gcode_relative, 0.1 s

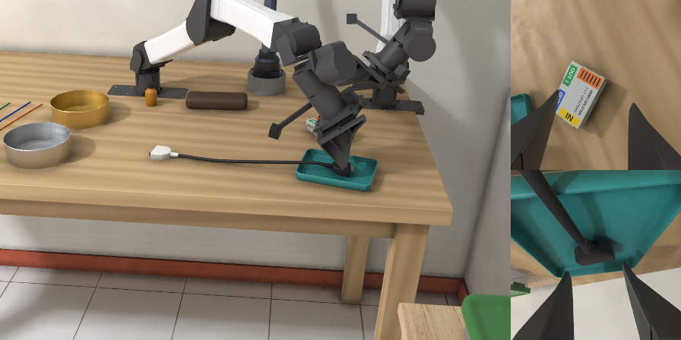R 439 170 40, 7 63 -77, -100 10 -1, 55. L 204 190 106, 5 -55 -83, -74 54 -40, 75. Camera 1566 48 626, -87 -4 -49, -6 100 3

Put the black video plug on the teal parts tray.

T1 G91 G1 X-7.1 Y-7.6 Z12.7 A0.2 B-0.2 C0.0 S74.9
